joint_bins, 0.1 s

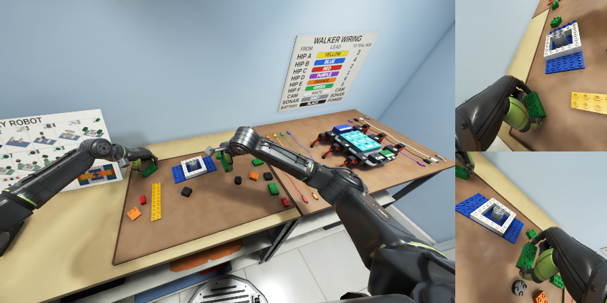R joints 59 26 -61 102 38 -83 47, 532 -56 76, -1 0 -100, 97 25 -1, 37, tips 15 12 125, 15 84 125, 6 44 63, -10 42 57, -22 41 51. L joints 63 51 -67 76 87 -52 -23, 585 288 25, 0 0 -100, -77 64 0, 38, tips 15 -10 124, 15 -82 125, 6 -44 64, -9 -41 58, -21 -40 52. Torso joints 393. Base. Camera 106 -8 547, 72 -9 -68, -12 -99 0

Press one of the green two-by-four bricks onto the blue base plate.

132 116 126 107 128 135 122 59 128 128 128 128 128 128 128 128 128 128 128 128 128 128 128 128 128 128 128 128 128 128 62 128 128 128 128 128 128 128 128 128 128 128 128 128 128 128 128 128 128 128
